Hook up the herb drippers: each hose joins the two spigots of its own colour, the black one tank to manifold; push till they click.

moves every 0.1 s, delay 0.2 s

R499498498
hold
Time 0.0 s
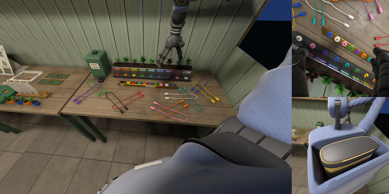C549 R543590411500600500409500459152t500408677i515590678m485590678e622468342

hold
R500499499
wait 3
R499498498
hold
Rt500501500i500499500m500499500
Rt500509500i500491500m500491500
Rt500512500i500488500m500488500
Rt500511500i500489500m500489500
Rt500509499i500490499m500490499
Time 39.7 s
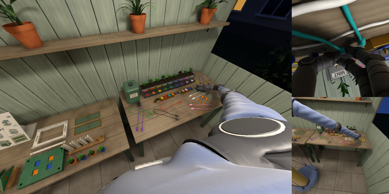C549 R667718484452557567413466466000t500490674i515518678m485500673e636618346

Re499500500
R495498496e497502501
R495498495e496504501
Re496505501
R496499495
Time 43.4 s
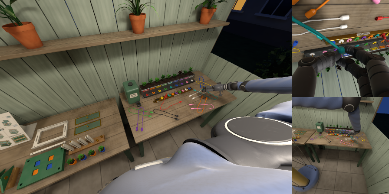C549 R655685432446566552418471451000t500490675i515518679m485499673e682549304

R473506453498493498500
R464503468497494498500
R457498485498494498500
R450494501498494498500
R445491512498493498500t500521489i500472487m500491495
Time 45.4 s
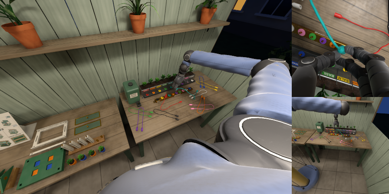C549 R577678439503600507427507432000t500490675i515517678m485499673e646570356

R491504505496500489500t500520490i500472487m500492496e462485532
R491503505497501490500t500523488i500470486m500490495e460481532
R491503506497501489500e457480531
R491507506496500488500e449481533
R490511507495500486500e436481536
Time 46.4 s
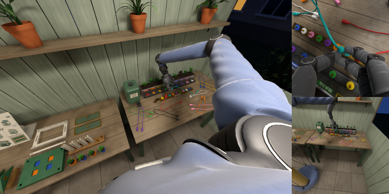C549 R568689447547588491435528430000t500490675i515517678m485499673e591555389

R496527500e457516508
R498521499
R499515497
Rt500524486i500475489m500491495
R499501498t500525486i500474489
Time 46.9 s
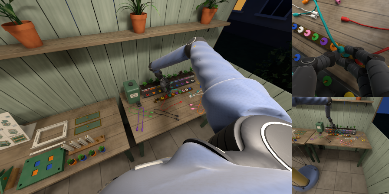C549 R567702447555583488437532429000t500490675i515517678m485499673e572561392

Rt500526485i500473488m500490494
hold
hold
hold
R500499499501500499500
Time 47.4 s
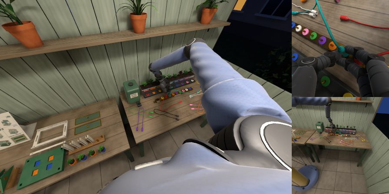C549 R567703447555583488437531429000t500491675i515518679m485499673e572561393

hold
R500500498500499499500t500529483i500469486m500487493
R501506498498496497500t500531480i500467484m500484491
R502511498496494495500
R501510499t500531480i500466484
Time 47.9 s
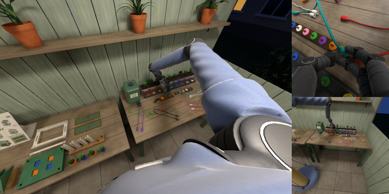C549 R567704447556582489440531426000t500491675i515518679m485499673e570562393

R500507499i500466483
R501506499
R501507498
R501508498
R501509498
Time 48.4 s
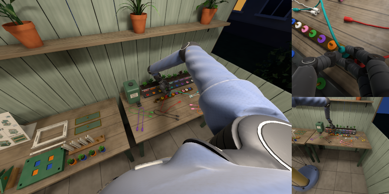C549 R567708448558580488443530424000t500492674i515519679m485499673e566566393

R502511499
R502513499
R502515498
R503517499502500498500
R502517499
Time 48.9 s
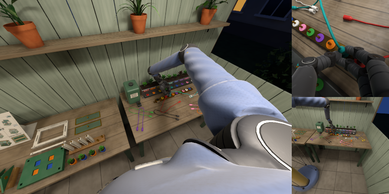C549 R568710449558581488443529423000t500492674i515518679m485499673e566569394

hold
hold
R503516499
R503514499t500529482i500468485m500486492
R501507499t500517490i500478490m500497497
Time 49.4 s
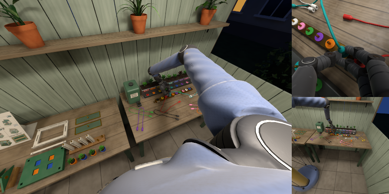C549 R568711449557581488444528422000t500492674i515518679m485498673e566570395

R500502499t500496499i500495497m500514503
R500501499t500484502i500504499m500524505
R500500499t500482503i500505499m500527506
R499500497t500487503i500504500m500530507
R497500495502500498500t500495501m500530506
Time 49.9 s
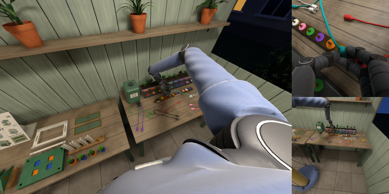C549 R568710448558581488443529423013t500480675i515524678m485505673e566568393

R497499494500498501500m500531505
R498497493499495504500i500496499m500533505
R500495492498492507500i500494499m500534505
R501493490497490509500i500492499m500535505e526485497
R502492488496489511500i500491499m500536505
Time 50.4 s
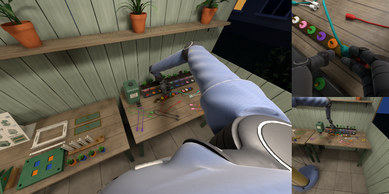C550 R568709448553584490446524419024t500475676i515529679m485513675e573564391

R503492486496487512500i500491498m500537504
R504491485496486512500i500491498m500539504e543495490
R505493486496485512500i500492498m500540504e545500486
R504497489497485512500i500494499m500541504e541503486
R501499491498485512500i500499500m500538503e538504486
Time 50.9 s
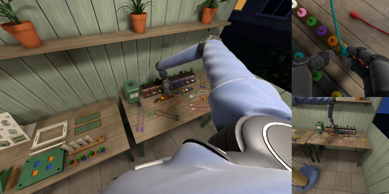C549 R569705446536593494458510410023t500475676i515521677m485520677e595556387

R500497496499486511500i500503501m500508501e537508485
R501495498499489510500i500505501m500479499e531504486
R502498497500493508500m500471498
R501499497500495505500m500475497
R501499498m500487498
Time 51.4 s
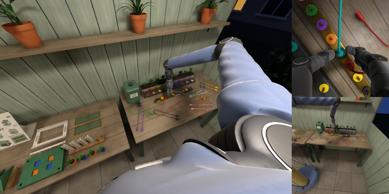C549 R569704445519598497478502403032t500475676i515522678m485537680e613557380

hold
hold
Rm500499500
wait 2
R501499499
R501500499
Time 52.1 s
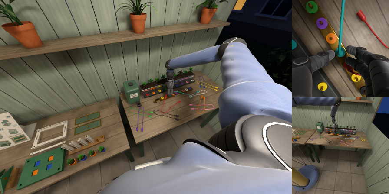C549 R570705445517598498480501402026t500475676i515523678m485524678e614557380

hold
hold
Ri500499500
R498496498t500505500i500495500m500496500
R497494499500500501500
R497495499i500495500m500496500
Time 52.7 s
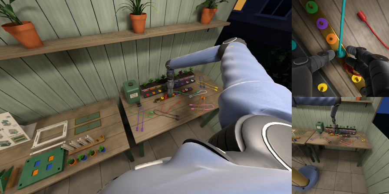C549 R570705445517598498480501402025t500476676i515522678m485523678e614557380

Rt500505500i500495500m500495500
Rt500505500i500495500
Rt500505500i500495500m500495500
Rt500505500i500495500m500495500
Rt500499500i500495500m500495500
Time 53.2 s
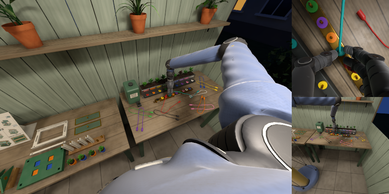C549 R569704445516599497480501402010t500483677i515515678m485517678e614557379

Rt500499500i500495500m500495500
R500499498t500498500i500495500m500495500
Rm500495500
Rt500501500i500499500m500500499
Rt500512495i500492496m500493496
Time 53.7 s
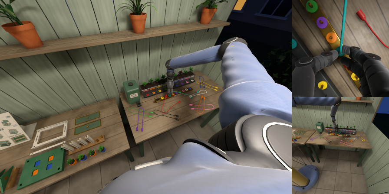C549 R569704445516599497480501402004t500483677i515509679m485509678e614557379

Rt500519491i500487493m500489494
R499501499t500518492
R500504498t500511495i500490495m500496499
R501505497t500506498i500493497m500502502
R502507497t500502500i500495499m500505503
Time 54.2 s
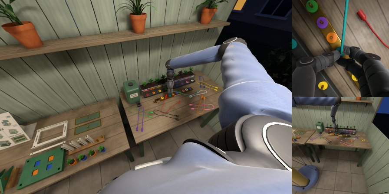C549 R569705445516599498480501402000t500488675i515509677m485501674e614557380

R502508498t500501500i500496499m500505502
R502508499
R501509500
R499509499
R498509497t500502500
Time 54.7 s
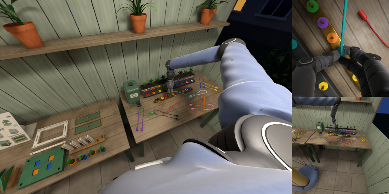C549 R570705447516599498480501402000t500488674i515509677m485507676e614558381

R498510496t500503500i500495500m500499500
R498511494
R499511493t500504499i500494499m500498499
R501511493t500503500i500496500m500501500
R503509493
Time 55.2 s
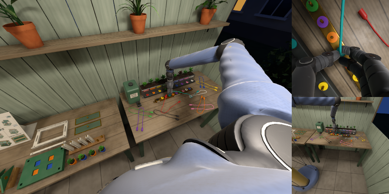C549 R569706446517599498480501402000t500487675i515508677m485506676e613558381

R505510494
R506511495
R506512496
R505512497
R503512496
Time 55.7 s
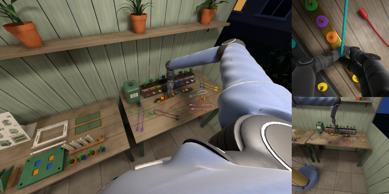C549 R570707446516599498480502402000t500487675i515509677m485507676e614559381

R501511496
R501505495
R500499496t500501500i500496499
R500497496t500499501i500501500m500504501
R500496496t500493501i500508500m500510501
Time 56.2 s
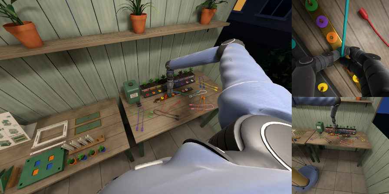C549 R569706446516599498480501402000t500487675i515509678m485508677e614558380

R500495496t500489501i500514500m500515501
R499495496t500489501i500514500m500513501
R499495498t500494501i500509500
R499496499
R500497499i500501500
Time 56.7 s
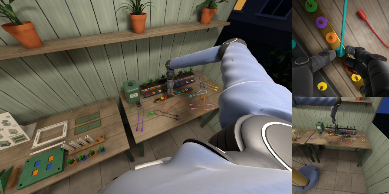C549 R569705445516599498480501402025t500475676i515523678m485522678e615557379

R500497499
hold
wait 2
Rt500506500i500495500m500495500
hold
Rt500506500m500495500
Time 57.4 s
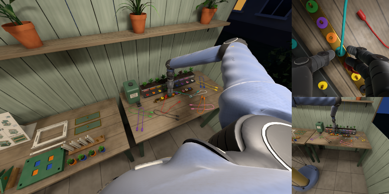C549 R569704445516599497480501402026t500475677i515524678m485523678e615557379

R499499498t500506500i500495500m500495500
Rt500506500i500495500m500495500
Rt500506500m500495500
Rt500506500i500495500m500495500
Rt500501499i500495500m500495500
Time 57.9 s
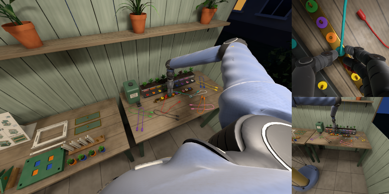C549 R569704445516599497480501402008t500485677i515516678m485516678e615557379

Rt500500499i500495500m500495500
R500499498i500495500m500495500
Ri500495500m500495500
Ri500495500m500495500
Ri500495500m500495500
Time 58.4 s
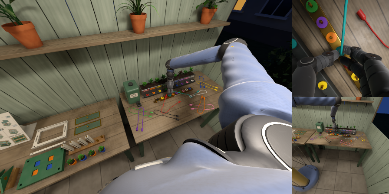C549 R569704445516599497480501402001t500486677i515509678m485509678e615557379

R499499499t500504499i500498499m500497499
R500501499t500505498i500498498m500497498
R501503499t500506498i500498499m500496498
R502505498i500498499
R503506497
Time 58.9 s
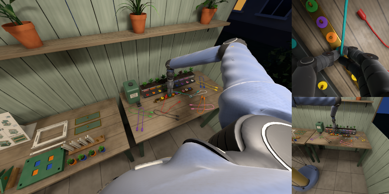C549 R569705445516599498480501402000t500487676i515505677m485505678e614558379

R503507498
R503507499
R502508499
R501508498
R500509497
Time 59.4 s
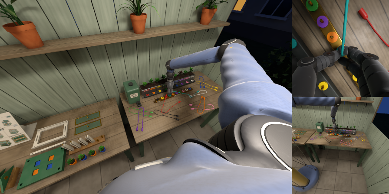C549 R570706447516599498480501402000t500489675i515504677m485505678e614559380

R500509496e494506503
R500510494e495504502
R500511493
R502512492
R503512492
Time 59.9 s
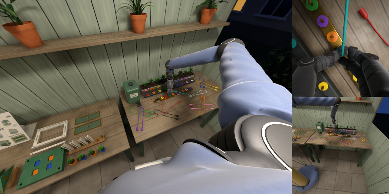C549 R569706447516599498480501402000t500489675i515503676m485504677e613558381

R505513493
R506514494
R506515495
R506516496
R504517496
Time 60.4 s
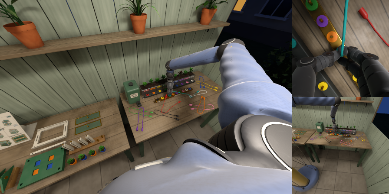C549 R570706447516599498480502402000t500489675i515503676m485503677e614558381

R503516495
R502509495
R502502495
R502499495t500499501i500504501m500503500
R501498495t500492502i500513502m500512501
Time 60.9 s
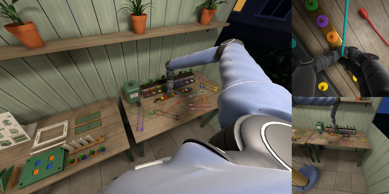C549 R569706447516599498480501402000t500489675i515504676m485504677e614558381

R501497494t500487502i500518502m500518501
R500496495t500487501i500519502m500520501
R500496497i500512501m500515501
R499496498t500497500i500505500m500506500
R499496499i500501500m500501500
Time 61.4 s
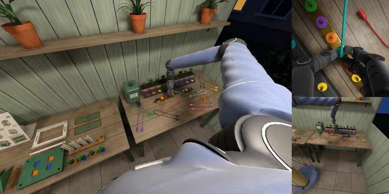C549 R569705445516599498480501402021t500477677i515521678m485521678e614557379

R499496499
hold
hold
R498491499
R497481499500500501500
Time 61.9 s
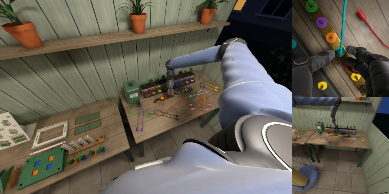C549 R569704445516599497480501402026t500475677i515524678m485524678e615557379

R496469499501500503500
R496460497501500504500e517484491
R498457495501500505500e521482488
R498459492500500506500e523485486
R495467482500501506500e523490485
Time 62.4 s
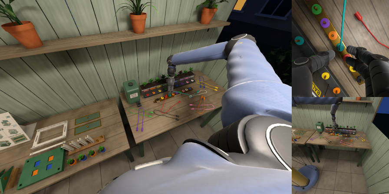C549 R568689444511599499480502402026t500475677i515524678m485524678e624548374

R489476472500501505500
R483483462500500504500
R478488454500500503500
R474491448500500500500
R472493442499500497500e498497501
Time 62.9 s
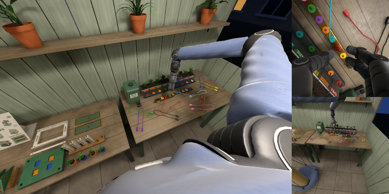C549 R562676430502600500479501402026t500475677i515524678m485524678e637546365

R470494441498500496500e490496507
R469494441498500495500e485499511
R470495441498500495500e480499514
R471495441498500495500e477498516
R473495445498500495500e473497518
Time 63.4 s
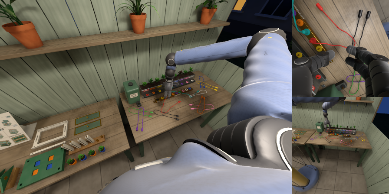C549 R547672399508600500479502402026t500475677i515524678m485524678e632543369

R475495451498500496500e473499517
R479496459498500497500e477500514
R484497468498500498500e477492512
R489498477e482488508
R492498485e490491504
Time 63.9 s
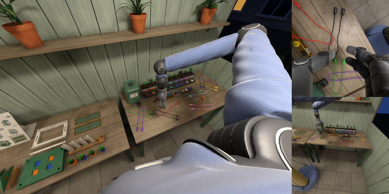C549 R535670373515599499480502402026t500475677i515524678m485524678e617540378

R496498492e496495501
R499498496e500499499
Re503503498
hold
hold
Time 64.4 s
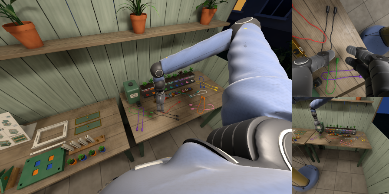C549 R533670368516599498480501402026t500475677i515524678m485524678e614537379

R499499499
B500499500
B500496500
B500491500
B501486500
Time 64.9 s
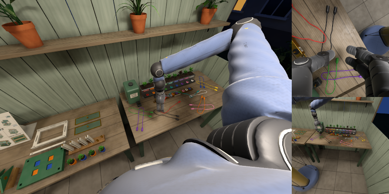C549 R533670368516599497480501402026t500475677i515524678m485524678e614537379

B501482499
B500478499
B500473500
B501469500
B501466499
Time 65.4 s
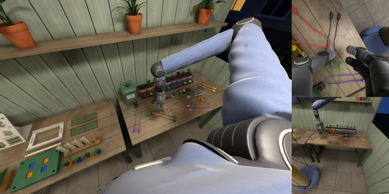C549 R533670368516599497480501402026t500475677i515524678m485524678e615537379

B501464499
B501461499
B501458499
B501456500
B501454500
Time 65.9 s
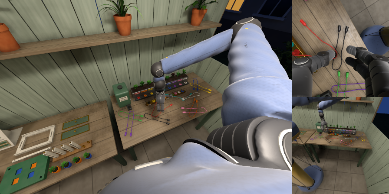C549 R533670368516599497480501402026t500475677i515524678m485524678e614537379

B501453499
B502454499
B502454499
B501454499
B501455499
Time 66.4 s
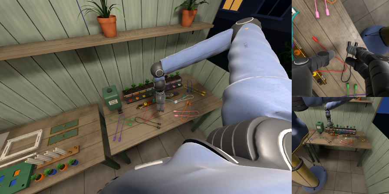C549 R533670368516599497480501402026t500475677i515524678m485524678e614537379

B501456499
B501459499
B501461500
B501464500
B501467499
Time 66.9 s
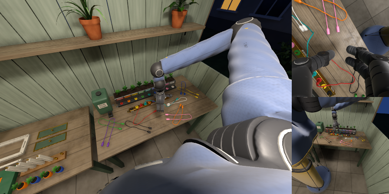C549 R532670368516599497480501402026t500475677i515524678m485524678e613537379

B501471499
B501474500
B500479500
B500483499
B500488499
